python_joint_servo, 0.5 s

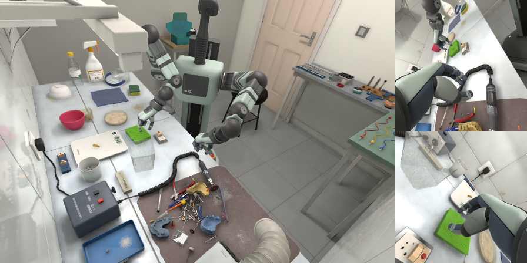R joints 146 4 43 128 68 -6 59, 444 -180 77, 7 -8 -99, 69 -72 10, 19, tips 13 18 104, 13 62 106, 5 36 62, -8 34 56. L joints 123 18 37 63 12 -75 -110, 554 113 115, 0 -1 -100, 35 94 -1, 24, tips 12 -21 105, 20 -58 105, 5 -58 105, -8 -34 55. Torso joints 575. Base. Camera 1197 128 728, -78 -6 -62, -16 98 11
right.servo_j([2.540, 0.066, 0.756, 2.226, 1.193, -0.100, 1.024])
right.gripper.move(0.019)
right.move_thumb(0.013, 0.018, 0.104)
right.move_index(0.013, 0.062, 0.106)
right.move_middle(0.005, 0.036, 0.062)
right.move_ring(-0.008, 0.034, 0.056)
left.servo_j([2.144, 0.307, 0.653, 1.106, 0.207, -1.307, -1.916])
left.gripper.move(0.024)
left.move_thumb(0.012, -0.021, 0.105)
left.move_index(0.020, -0.058, 0.105)
left.move_middle(0.005, -0.058, 0.105)
left.move_ring(-0.008, -0.034, 0.055)
torso.move(0.575)
base.move(0.000, 0.000, 0.000)

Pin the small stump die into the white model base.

right.servo_j([2.506, 0.344, 0.470, 1.998, 1.046, 0.052, 0.540])
right.move_thumb(0.013, 0.018, 0.105)
right.move_index(0.013, 0.062, 0.105)
right.move_ring(-0.008, 0.034, 0.055)
left.servo_j([2.144, 0.307, 0.653, 1.108, 0.208, -1.306, -1.916])
